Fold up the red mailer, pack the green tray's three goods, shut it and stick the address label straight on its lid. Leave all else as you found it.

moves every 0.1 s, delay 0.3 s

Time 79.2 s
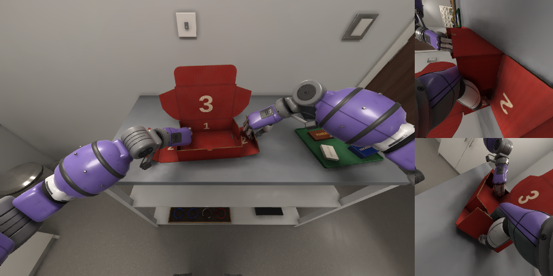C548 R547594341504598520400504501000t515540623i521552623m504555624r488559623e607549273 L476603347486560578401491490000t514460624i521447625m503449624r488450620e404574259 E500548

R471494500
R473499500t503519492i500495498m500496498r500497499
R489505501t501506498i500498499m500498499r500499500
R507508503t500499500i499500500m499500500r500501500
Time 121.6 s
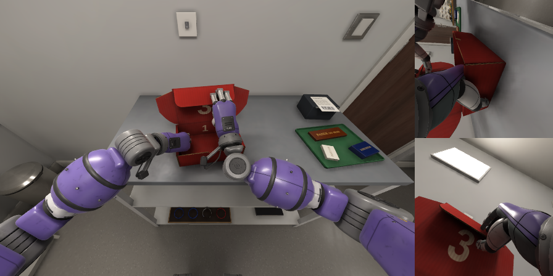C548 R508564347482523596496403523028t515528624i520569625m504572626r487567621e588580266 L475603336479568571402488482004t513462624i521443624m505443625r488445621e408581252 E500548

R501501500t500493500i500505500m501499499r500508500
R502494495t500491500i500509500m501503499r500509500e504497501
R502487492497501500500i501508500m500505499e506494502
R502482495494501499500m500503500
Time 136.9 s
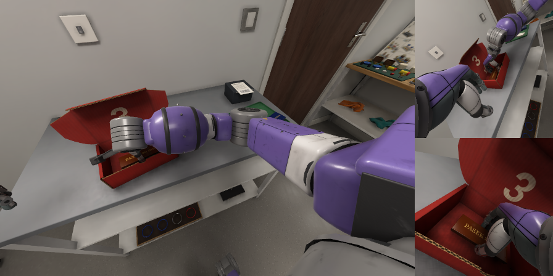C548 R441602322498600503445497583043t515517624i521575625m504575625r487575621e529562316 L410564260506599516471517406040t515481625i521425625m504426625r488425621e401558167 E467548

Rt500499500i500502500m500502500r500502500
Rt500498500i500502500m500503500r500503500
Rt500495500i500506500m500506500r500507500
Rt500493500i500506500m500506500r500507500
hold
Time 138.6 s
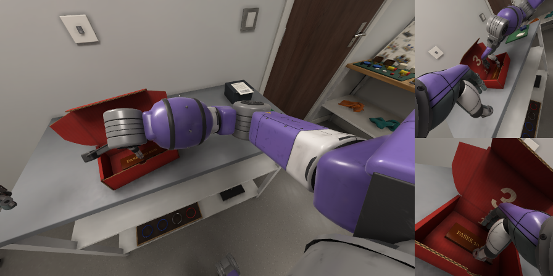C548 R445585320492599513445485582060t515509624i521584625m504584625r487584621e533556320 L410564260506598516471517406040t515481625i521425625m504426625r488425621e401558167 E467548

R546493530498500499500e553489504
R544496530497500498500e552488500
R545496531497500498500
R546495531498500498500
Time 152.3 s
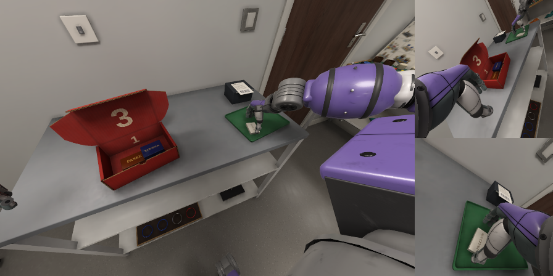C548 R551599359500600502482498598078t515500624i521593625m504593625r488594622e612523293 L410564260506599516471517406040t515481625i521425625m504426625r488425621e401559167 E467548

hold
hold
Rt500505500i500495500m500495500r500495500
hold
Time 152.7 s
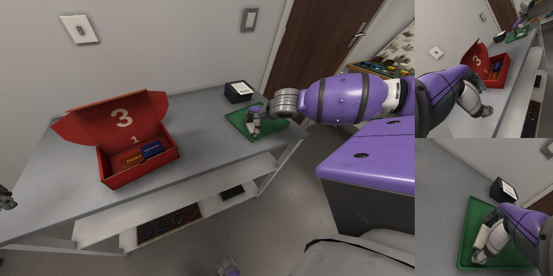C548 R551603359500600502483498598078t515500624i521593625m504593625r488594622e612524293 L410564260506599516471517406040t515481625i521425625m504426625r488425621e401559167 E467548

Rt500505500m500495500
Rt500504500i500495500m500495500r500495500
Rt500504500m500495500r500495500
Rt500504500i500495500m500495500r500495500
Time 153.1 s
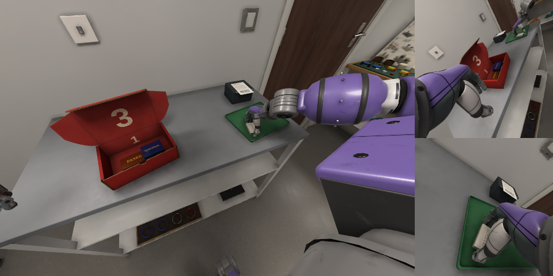C548 R551603359500600502483498598069t515505624i521589625m504589625r488589622e612524293 L410564260506599516471517406040t515481625i521425625m504426625r488425621e401559167 E467548

Rt500504500i500495500m500495500r500495500
Rt500501500i501500500m500499500r500495500
Rt500506500i500498500
Rt500512500i500496500m500499500r500499500
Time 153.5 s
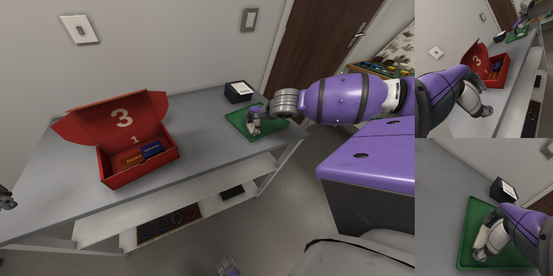C548 R551603359500600502483498598062t515507624i521585625m504584626r488584622e612524293 L410564260506599516471517406040t515481625i521425625m504426625r488425621e401559167 E467548

Rt500515499i499493499m500497499
Ri500494500
Rt500514499i500492500m500495499
hold
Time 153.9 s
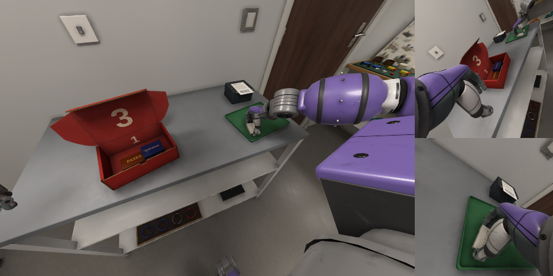C548 R551603359500600502483498598060t515508624i521584625m504584626r488583622e612524293 L410564260506598516471517406040t515481625i521425625m504426625r488425621e401559167 E467548

hold
R500489499
R500476499
R500461500
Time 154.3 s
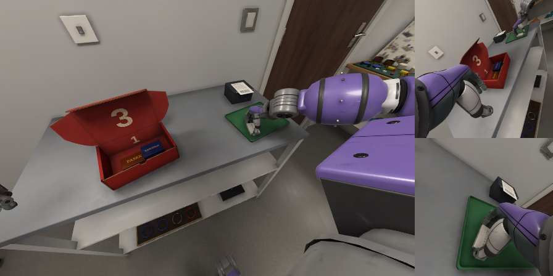C548 R551603359500600502483498598059t515509624i521584626m504584625r488583622e612524293 L410564260506599516471517406040t515481625i521425625m504426625r488425621e401559167 E467548

R498452500500499500500
R488451498500498500500
R477457495501496500500
R463472492501493501500
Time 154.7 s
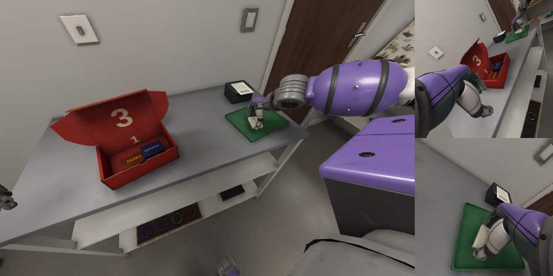C548 R551591359500600503483497598059t515509624i521584626m504584625r488583622e613521291 L410564260506599516471517406040t515481625i521425625m504426625r488425621e401559167 E467548

R453486490501491501500
R448495489502490501500t499513499
R447499489502490501500
R447500488502491501500
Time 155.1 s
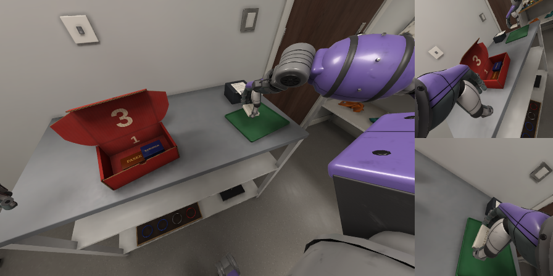C548 R537575356499600504473496596059t515509624i521584626m504584625r488583622e611523295 L410564260506599516471517406040t515481625i521425625m504426625r488425621e401559168 E467548

R447501488502491501500e466525530
R448502489501490501500
R447501489502490501500
R449503487502492501500
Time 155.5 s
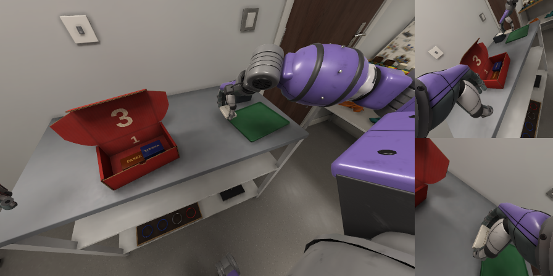C548 R514575351497600507461493592060t515509624i521584626m504584625r488583622e599535307 L410564260506599516471517406040t515481625i521425625m504426625r488425621e401558167 E467548

R449503484502492501500
R450503481502494501500
R451503478502496501500e454515515
R452504474502497501500e452513512
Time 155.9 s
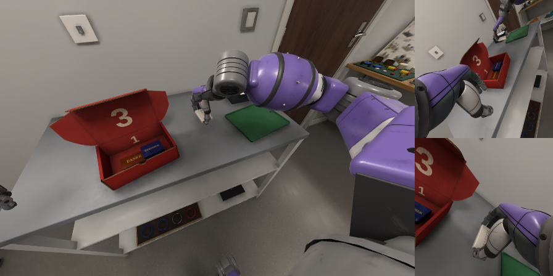C548 R494575346495600508450490586059t515509624i521584626m504584625r488583622e586542315 L410564260506599516471517406040t515481625i521425625m504426625r488425621e401558167 E467548

R454504472502499501500e451512509
R456504471502500502500
R456504471
R455503470502499501500
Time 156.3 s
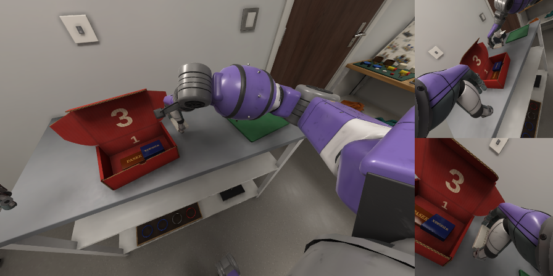C548 R471577335493599511445487583059t515509624i521583626m504584625r488583622e561551322 L410564260505599516471517406040t515481625i521425625m504426625r488425621e401558167 E467548

R455503470502500501500
R456504470502500502500e449505491
R455505470e450503488
R461510477e459503487
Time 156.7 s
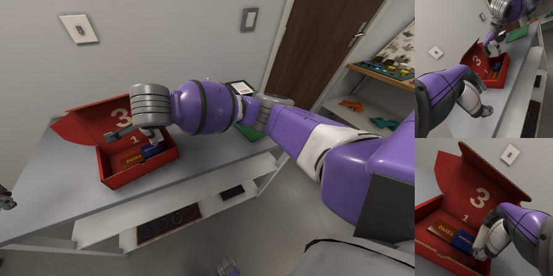C548 R452579322491599514445484582059t515509624i521583626m504584625r488583622e538556321 L410564260506599516471517406040t515481625i521425625m504426625r488425621e401558167 E467548

R469516486498500499500
R481525498496500498500
R489530506494500497500
R495527507495500497500
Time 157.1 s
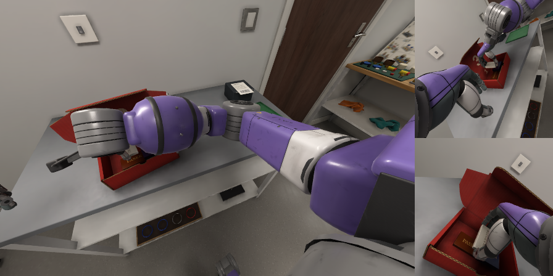C548 R437582313491599514446483582059t515509624i521583626m504584625r488583622e523557317 L410564260506599516471517406040t515481625i521425625m504426625r488425621e401558168 E467548

R497518504496500498500
R499516502497499498500
R500514501497500498500
R501513501
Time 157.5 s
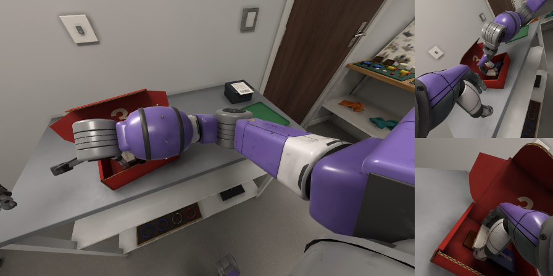C548 R432594314496600507445492583059t515509624i521583626m504584625r488583622e519561314 L410564260506599516471517406040t515481625i521425625m504426625r488425621e401558167 E467548

R500512500498500499500t499510500i500494500m500496500
R500508500t500503500i500498500m500499500r500499500
R500503500499500499500t500499500i500501500m500501500r500501500
Rt500499500i500502500m500502500r500502500
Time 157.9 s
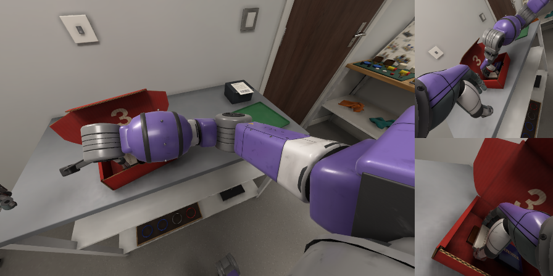C548 R432600314498600503445496583060t515509624i521583626m504584625r488583622e520563312 L410564260506599516471517406040t515481625i521425625m504426625r488425621e401558167 E467548

Rt500499500i500502500m500502500r500503500
Rt500498500i500502500m500503500r500503500
Rt500495500i500505500m500506500r500506500
Ri500506500m500506500r500506500
hold
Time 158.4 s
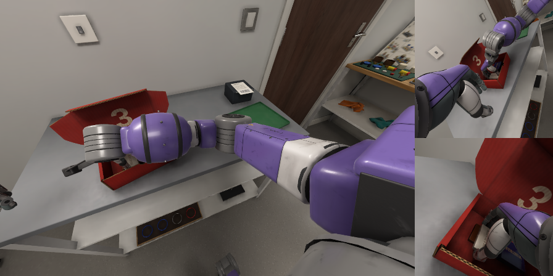C548 R432600314499600502445498583064t514506624i521586626m504586625r488586622e519563312 L410564260506599516471517406040t515481625i521425625m504426625r488425621e401558167 E467548

hold
hold
hold
E508500
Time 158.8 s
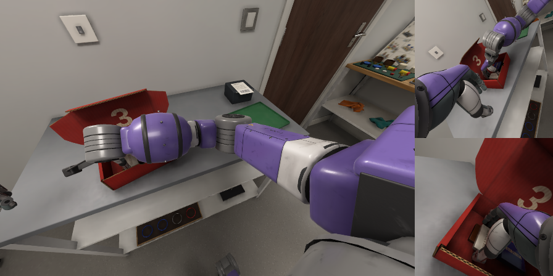C548 R432600314499600502445498583075t514502624i521592626m503592625r488592622e519563312 L410564260506599516471517406040t515481625i521425625m504426625r488425621e401558167 E467548

E532500
E565500
Rt501500500 E594500
E606500
E598500
E568500
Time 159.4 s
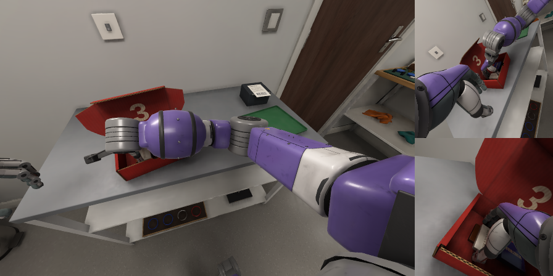C548 R452600327499600502464497593075t515502624i521592626m503592625r488592622e537563307 L419564279509599515452517414040t515481625i521425625m504426625r488425621e391558190 E479548

hold
hold
hold
hold
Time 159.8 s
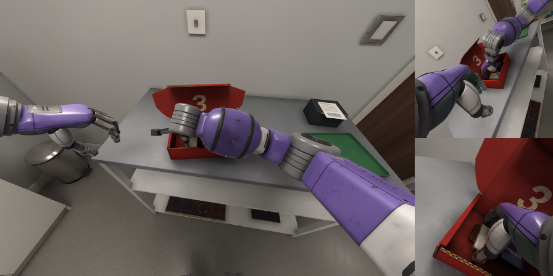C548 R488600339500600503497497600075t515502624i521592626m503592625r488592622e561563291 L441564305513599511426517435040t515481625i521425625m504426625r488425621e384558230 E499548

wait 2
R500481499504500500500e503491504 L500500504503504500500
R502463496507500500500e506485507 L500500509505507500500
R509455489510499500500e513484505 L500500511507508500500
R518460484510499500500e521488501 L501500511507508500500
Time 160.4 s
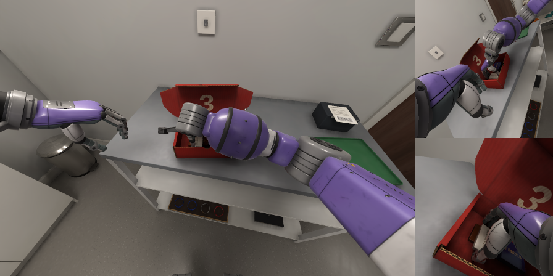C548 R490600339500600503499497600075t515502624i521592626m503592625r488592622e562563290 L442564306514599511425517436040t515481625i521425625m504426625r488425621e385558232 E500548

R533470487506497500500e535490495 L501499511507509500500
R546483492501496500500e548493488 L501499511506509500500
R553491497498495500500e554492481 L501499511506508500500
R554495499497494500500e554491476 L500500511507508500500
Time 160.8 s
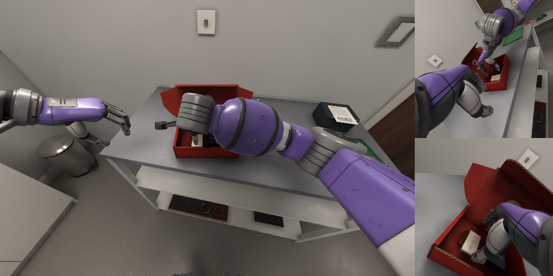C548 R495582335500599517497483598075t515502624i521592626m503592625r488592622e572557291 L442564311515597519418523448040t515481625i521425625m504426625r488425621e386561236 E500548

R554495499497494500500e553490471 L499500511507508500500
R553496499497494499500t500503500i500499500m501497500r500498500e549487469 L500500511506509500500
R548494501499491498500t500509500i500493500m501492500r500492500 L501500511506509500500
R542494503502487498500t500512500i500489500m500488500r500489500 L501501511507508500500
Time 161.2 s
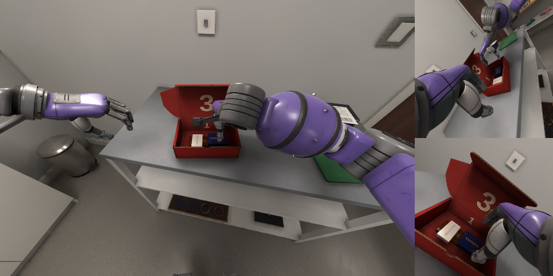C548 R518578333498599515489485598075t515502624i521592626m503592625r488592622e595553281 L442564316518595526412528462040t515481625i521425625m504426625r488425621e388563239 E500548

R531494504506485498500t500512500i500489500m500488500r500489500 L500500511507508501500
R521495504507484498500t500510500i500489500m500490500r500490500 L499500511506508501500
R515495505508484497500t500503500i500495500r500495500 L499499511506508500500
R513496505508484497500t500502500i500495500r500496500 L500500511507508500500
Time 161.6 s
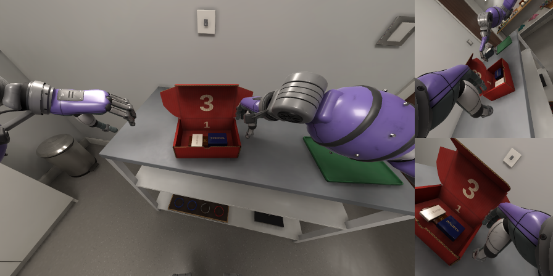C548 R537575334499599516474484595057t515511624i521583626m504582626r488583622e612547267 L443564321522592532408531476040t515481625i521425625m504426625r488425621e390564244 E500548

R511496505509484498500t500499500 L501500511507508500500
R510496505509484498500t500505499i500495499m500498499 L500500511506509500500
R510496505509484498500t499500500i500499500m500499500 L500500511506509500500
R509496505509484498500t500502500i500501500 L500500512506508500500
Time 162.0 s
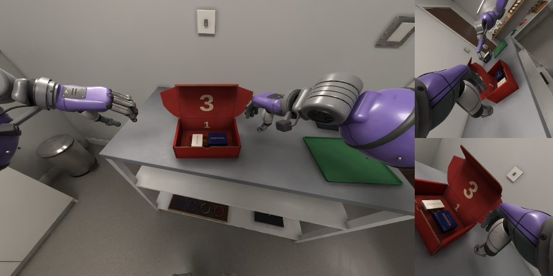C548 R543573336497596527451475584043t515517624i521575626m504575625r488576622e618543259 L443563326526589538406532491040t515481625i521425625m504426625r488425621e393566249 E500548

R508496505509484497500m500501500 L500500511506508500500
R508496505509484497500t500501500 L500500511507508500500
R508496505509484497500 L500500511507508500500
R508496506509484498500 L500500512507509500500
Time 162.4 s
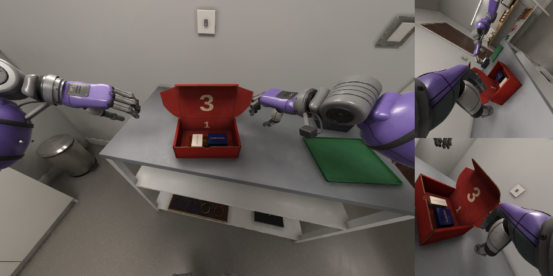C548 R547571339492592539432467565040t515519624i521574626m504574625r488575622e622540253 L443563331532585542406532506040t515481625i521425625m504426625r488425621e396566254 E500548

R508497506509484498500 L500500512507508500500
R509497506509484497500 L500501511506508501500
R509496506509484497500e499501501 L500500511506508501500
R508496506509483497500 L500500511506508500500
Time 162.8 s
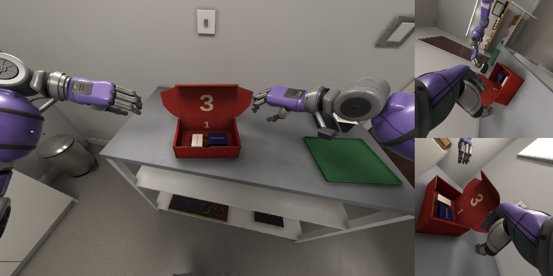C548 R550569342485586548418462543040t515519624i521574626m504575625r488575622e623539251 L443563336538580547407531522040t515481625i521425625m504426625r488425621e400566260 E500548

R507496506509483497500 L501501511506508500500
R506497505509484498500 L501501511507508500500
R506496506510484498500 L502500511507508500500
R506497506510484497500 L502500510506508500500
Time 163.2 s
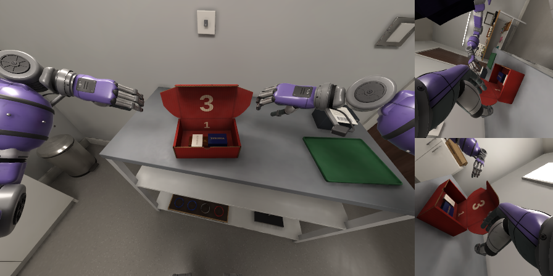C548 R554568345476580555409462517040t515519624i521574626m504575625r488575622e622541252 L443563341543576549411528535040t515481625i521425625m504426625r488425621e403564266 E500548

R506497507509484497500 L502501510506508500500
R505498507509484497500 L503501510507508500500
R504498507509484497500 L504501510507508501500
R503498507509484497500e488503519 L504501510506508501500
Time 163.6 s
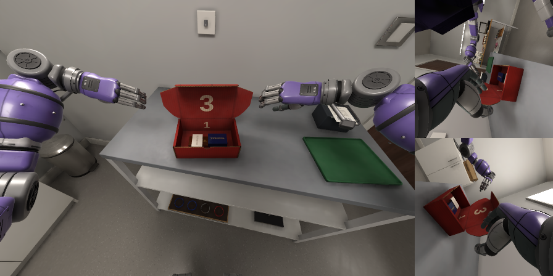C548 R556566347465573559407464489040t515519624i521574626m504575625r488575622e619546257 L444563346550571550416524549040t515481625i521425625m504426625r488425621e407562272 E500548

R502498508509484497500e487500521 L505501509506509500500
R500499508509484497500e485500522 L505502509506508500500
R499499508509484497500e483499523 L507502509507508500500
R497500509509484497500 L508502508507508500500
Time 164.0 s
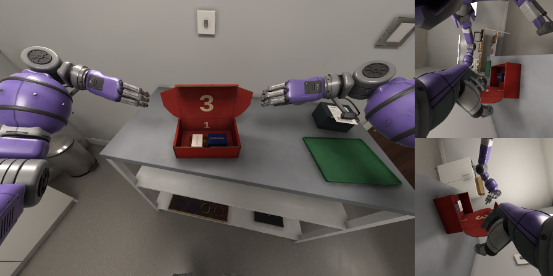C548 R557565350455568558411470466040t515519624i521574626m504575625r488575622e615547263 L446564349555567550422519560040t515481625i521425625m504426625r488425621e410560276 E500548

R494501509509484497500 L509502508507508500500
R492502509509485497500 L508502508506508501500
R489502510509484497500 L509502507506509501500
R488503510509484497500 L509503507506508500500
